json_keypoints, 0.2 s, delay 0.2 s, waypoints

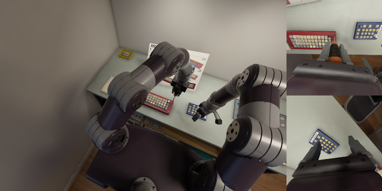R 420 -183 974, -1 0 -100, -78 63 1, 88. L 487 7 1030, -1 0 -100, -17 -98 0, 30. Base. Head 24 60. Camera 3 26 1751, 45 20 -87, 41 -91 0
{"right": {"points": [421.2, -183.6, 1094.3, 462.5, -217.4, 973.9, 378.1, -149.3, 974.7]}, "left": {"points": [488.1, 7.4, 1149.7, 483.0, -17.3, 1029.8, 491.7, 31.9, 1029.7]}, "base": [0.0, 0.0, 0.000], "head": [0.420, 1.050]}

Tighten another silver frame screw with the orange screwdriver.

{"right": {"points": [421.7, -182.8, 1094.1, 463.2, -217.2, 973.9, 378.2, -149.8, 974.2]}, "left": {"points": [487.8, 6.9, 1153.2, 485.7, -3.0, 1033.3, 489.4, 16.7, 1033.2]}, "base": [0.3, -0.1, 0.001], "head": [0.415, 1.051]}
